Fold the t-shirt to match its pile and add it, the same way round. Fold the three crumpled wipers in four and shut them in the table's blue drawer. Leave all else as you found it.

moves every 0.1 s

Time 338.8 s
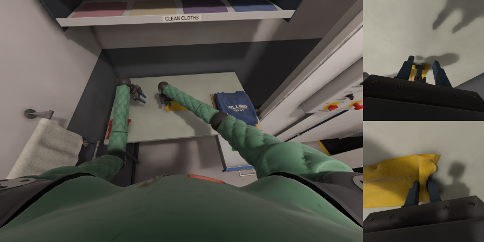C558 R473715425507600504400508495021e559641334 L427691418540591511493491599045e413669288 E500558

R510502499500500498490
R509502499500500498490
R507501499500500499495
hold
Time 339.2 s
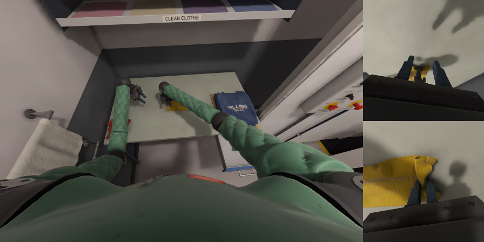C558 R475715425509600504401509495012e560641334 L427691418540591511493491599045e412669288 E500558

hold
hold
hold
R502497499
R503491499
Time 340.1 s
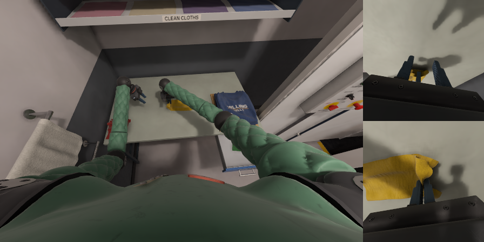C558 R476707425508600504400508495005e564640335 L427691417540591511493491599045e412669288 E500558

R502479499500500501500
R502485499
R502492500500500501504
hold
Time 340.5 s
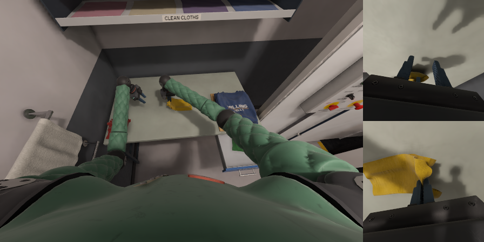C558 R477701425507600504400507495004e566639336 L427691418540591511493491599045e412669288 E500558

hold
R501498499500500500497
hold
hold
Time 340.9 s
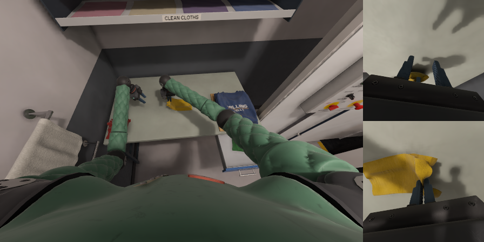C558 R477701425507600504400507495005e566639336 L427691418540591511493491599045e412669288 E500558

hold
hold
hold
hold
R504496498500500503490
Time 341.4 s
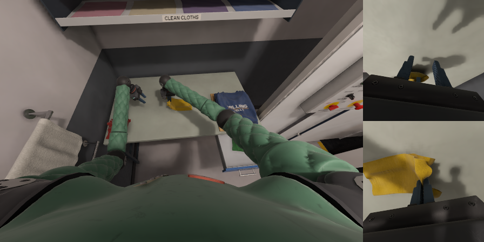C558 R477701425507600504400507495004e566639336 L427691418540591511493491599045e412669288 E500558

R507493498500500506500
R510491499500500508500
R510491498500500509500
R512491498500501509500
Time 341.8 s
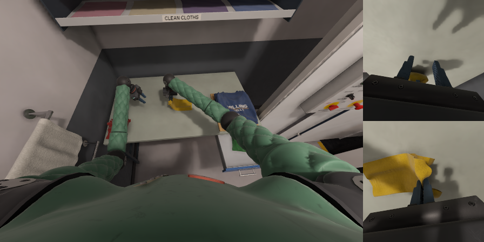C558 R480698425496600504400497495004e573641334 L427691418540591511493491599045e412669288 E500558

R513491499499500509500
R514493499499500510500
R514496498500500511500
R515497498500500511500
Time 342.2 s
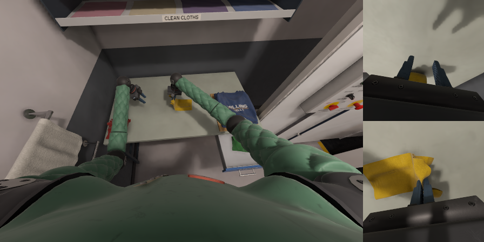C558 R485696425483598503402483495004e581645329 L427691418540591511493491599045e412669288 E500558

R516497499500500511500
R517499499499500512500
R518499499499500513500
R517499499500500513500
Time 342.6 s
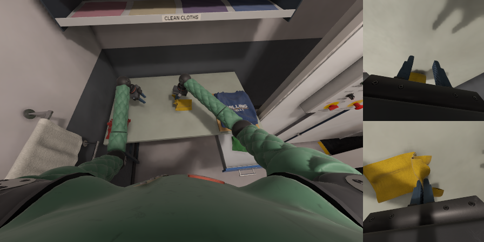C558 R491696425466594502406466495003e588648324 L427691418540591511493491599045e412669288 E500558

R517499499500500512500
R516500499500500512500
R516502499499500513500
R516506499499500513500
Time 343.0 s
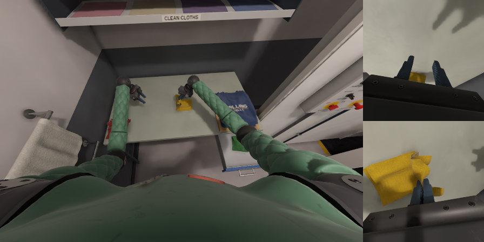C558 R498697425450587501413450496003e594652317 L426691418540591511493491599045e411669288 E500558

R515507499500500512500
R515509499500500512500
R515509499500500512500
R515510499500500512500
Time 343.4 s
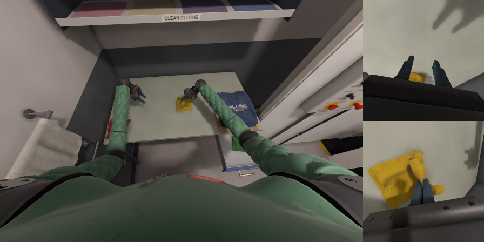C558 R504700425436577500423436496003e597655312 L426691418540591511493491599045e411669288 E500558

R515512499499500511500
R514513500499500511500
R513513500500501511500
R511510499500501510500
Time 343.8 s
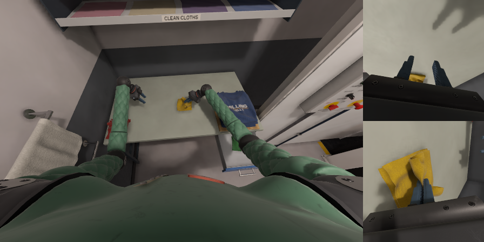C558 R509706425425566500434425497003e597658307 L426691418540591511493491599045e411669288 E500558

R508506499500500508500
hold
R501500498
hold
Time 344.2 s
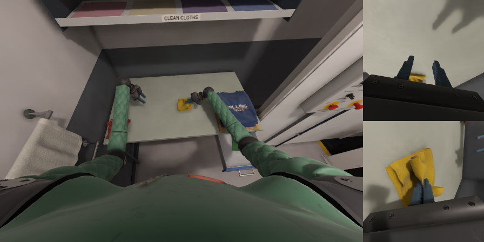C558 R511708425420560500440420497003e596660306 L426691418540591511493491599045e411669288 E500558

hold
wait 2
R499498499
R498498499
hold
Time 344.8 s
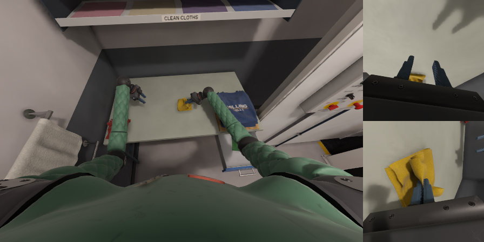C558 R511708425420560500440420497003e596660306 L426691418540591511493491599045e411669288 E500558

R500499499
hold
hold
R501498499500500500510
R502498499500500500519
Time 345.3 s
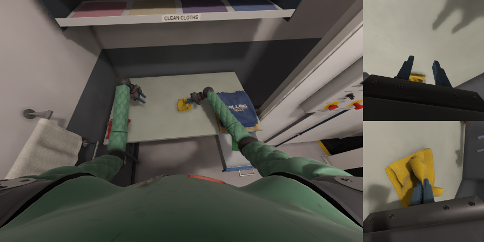C558 R511708425420560500440420497013e596660306 L426691418540591511493491599045e411669288 E500558

R504498500
R505499500
R507498499
R509498499
